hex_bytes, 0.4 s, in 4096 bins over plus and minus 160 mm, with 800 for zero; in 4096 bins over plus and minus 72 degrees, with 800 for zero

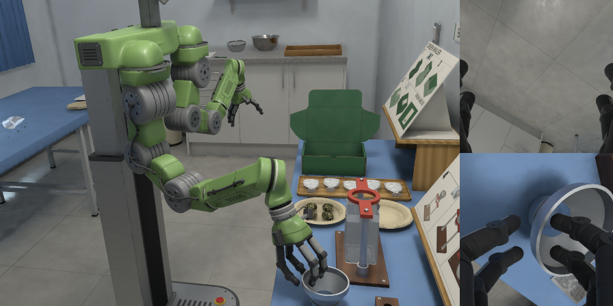R 147 638 818, 31 91 -28, 67 -42 -61, 27, tips 18 -22 147, 18 21 146, -18 22 147, -18 -22 146. L 42 572 1910, 16 94 30, -92 25 -30, 126, tips 18 74 147, 18 -74 147, -18 -74 147, -18 74 147. Base. Camera 706, -2 37 93, 100 5 0

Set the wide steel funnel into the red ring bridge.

800800800800800800DF18008617FF8007B87FF8007AA7FF8008487FF800800800800800800000800800800800800800800800800800800800800800800
